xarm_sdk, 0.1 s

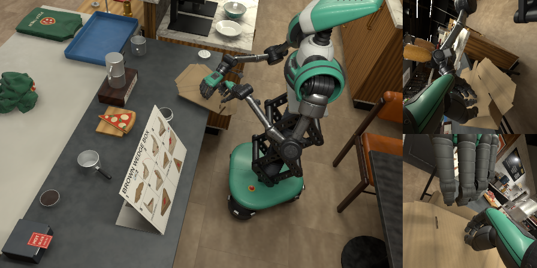R 461 3 900, 18 21 -96, 60 75 27, 3, tips 14 39 124, 21 58 126, 4 57 126, -12 58 122, -28 60 110. L 383 64 967, 49 -10 -87, 7 99 -7, 31, tips 15 -24 124, 21 -70 125, 4 -70 125, -12 -70 122, -27 -72 109. Base. Camera 482 1262 2096, -1 -64 -77, -99 -11 10
right.set_servo_cartesian([460.7, 3.1, 899.8, 164.2, 0.5, 141.1])
right.set_gripper_position(30)
right.move_thumb(13.7, 38.9, 123.9)
right.move_index(20.9, 57.5, 125.5)
right.move_middle(3.8, 57.1, 125.5)
right.move_ring(-12.5, 57.9, 121.9)
right.move_little(-28.0, 60.2, 109.6)
left.set_servo_cartesian([383.2, 64.3, 967.2, -175.3, 29.5, 178.1])
left.set_gripper_position(275)
left.move_thumb(15.0, -23.8, 124.4)
left.move_index(21.0, -69.9, 125.4)
left.move_middle(4.1, -70.0, 125.2)
left.move_ring(-12.4, -70.2, 121.6)
left.move_little(-27.3, -72.5, 109.2)
base.move(0.0, 0.0, 0.0)

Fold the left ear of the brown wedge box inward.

right.set_servo_cartesian([456.2, 0.1, 902.5, 165.2, -0.3, 141.2])
right.set_gripper_position(225)
right.move_thumb(22.7, 17.3, 128.0)
right.move_index(21.0, 56.8, 125.0)
right.move_middle(4.0, 56.8, 125.1)
left.set_servo_cartesian([385.0, 65.1, 966.4, -175.2, 29.4, 178.1])
left.set_gripper_position(304)
left.move_thumb(15.0, -20.8, 124.4)
left.move_index(21.0, -72.9, 125.3)
left.move_middle(4.1, -73.0, 125.2)
left.move_ring(-12.4, -74.2, 121.6)
left.move_little(-27.3, -75.5, 109.3)
